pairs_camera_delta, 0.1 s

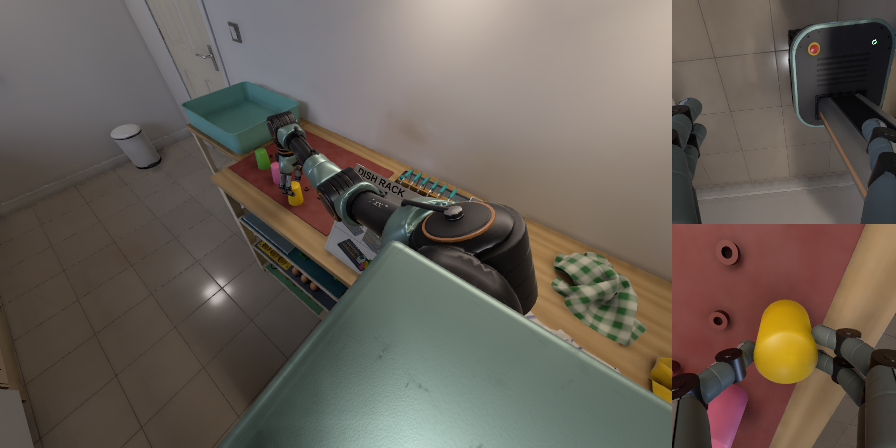R -156 -137 851, 0 63 78, -35 73 -59, 42, tips 0 -30 145, 12 30 146, -12 30 147. L -238 630 435, 6 63 77, 75 -54 38, 126, tips 0 75 145, 12 -74 147, -12 -74 147. Base. Head -50 51. Camera 1522, 0 -63 -78

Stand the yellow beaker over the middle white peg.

R: position x=+3 y=-21 z=-25 grip=-15 thumb thumb_x=+0 thumb_y=+11 thumb_z=-3 index index_x=+0 index_y=-9 index_z=-2 middle middle_x=+0 middle_y=-9 middle_z=-2 | L: position x=+0 y=+0 z=+0 | base forward=+0 left=+0 turn_left=+0.0 | head pan=+0.1 tilt=+0.0
